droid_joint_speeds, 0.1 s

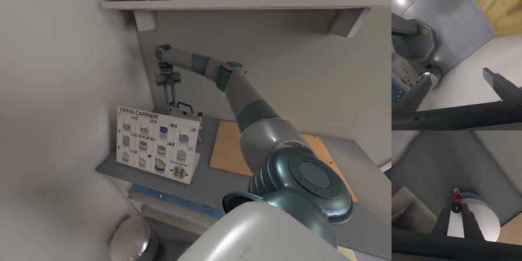R joints 96 46 -87 65 -89 98 42, 715 -445 1065, 0 0 -100, -38 -93 0, 25. L joints 62 127 -39 129 121 -100 12, 199 554 1193, 0 0 -100, 0 100 0, 128. Torso joints 727. Base. Head -45 41. Camera 114 -59 1460, 53 -53 -66, -70 -71 0

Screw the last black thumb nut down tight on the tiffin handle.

[0.01, -0.01, -0.02, -0.02, 0.01, 0.00, 0.01, 0.83, -0.01, -0.01, 0.01, 0.00, 0.00, 0.00, 0.01, 0.00, 0.000, 0.000, 0.000, 0.00, 0.00, 0.00]
